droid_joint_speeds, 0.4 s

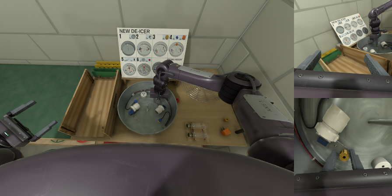R joints 69 18 -92 73 -76 -17 146, 492 -59 28, 0 0 -100, 4 100 0, 34. L joints 54 122 -126 112 59 53 -120, 284 434 268, 82 -57 -7, -56 -75 -34, 110. Torso joints 848. Base. Camera 122 5 683, 51 1 -86, 3 -100 0

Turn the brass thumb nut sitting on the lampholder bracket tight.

[0.11, -0.02, -0.17, 0.02, 0.08, 0.13, -0.94, 0.69, 0.00, 0.00, 0.00, 0.00, 0.00, 0.00, 0.00, 0.00, -0.001, 0.000, 0.000, 0.000]
